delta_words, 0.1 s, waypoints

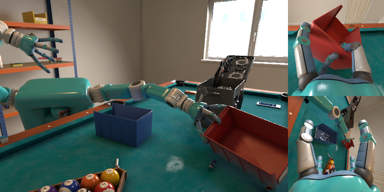R -382 57 837, 82 45 34, 50 -31 -80, 126, tips 0 -73 123, 72 0 123, 0 72 123, -72 0 123. L 284 294 657, 71 28 -65, -31 -70 -64, 0, tips 0 9 112, 77 0 121, 0 -1 101, -87 0 115. Camera 433, 0 27 96, 100 0 0

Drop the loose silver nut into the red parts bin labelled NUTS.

R right 0 tipaway 0 L right 1 up 3 near 2 cw 3t500492493i498500501m500500504r504500503
